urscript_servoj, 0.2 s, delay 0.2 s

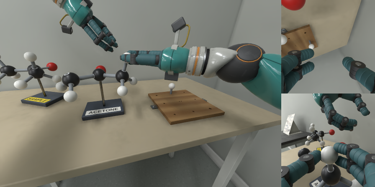R joints 42 33 -29 111 87 -28 55, 497 45 1004, 37 93 1, 93 -36 -7, 17, tips 0 -18 144, 12 16 146, -12 17 146. L joints 133 66 -127 94 -20 22 7, 615 122 1047, 42 -61 -67, 90 17 40, 44, tips 0 31 145, 12 -30 147, -12 -29 147. Torso joints 453. Base. Head 2 24. Camera 199 4 1031, 91 3 -40, 4 -100 0
servoj([0.7279, 0.5829, -0.5001, 1.9323, 1.5144, -0.4807, 0.9676]) # right
rq_move(220) # right
set_thumb([0.000, -0.018, 0.144]) # right
set_index([0.012, 0.016, 0.146]) # right
set_middle([-0.012, 0.017, 0.146]) # right
servoj([2.3182, 1.1509, -2.2158, 1.6426, -0.3450, 0.3903, 0.1229]) # left
rq_move(167) # left
set_thumb([0.000, 0.031, 0.145]) # left
set_index([0.012, -0.030, 0.147]) # left
set_middle([-0.012, -0.029, 0.147]) # left
set_torso([0.453])
set_base([0.000, 0.000, 0.0000])
set_head([0.0363, 0.4157])

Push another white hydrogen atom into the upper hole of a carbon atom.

servoj([0.7274, 0.5837, -0.4981, 1.9325, 1.5207, -0.4794, 0.9640]) # right
rq_move(209) # right
set_thumb([0.000, -0.021, 0.145]) # right
set_index([0.012, 0.019, 0.146]) # right
set_middle([-0.012, 0.020, 0.146]) # right
servoj([2.3111, 1.1491, -2.2134, 1.6406, -0.3438, 0.3897, 0.1204]) # left
rq_move(166) # left
set_middle([-0.012, -0.030, 0.146]) # left
set_base([0.000, 0.000, -0.0001])
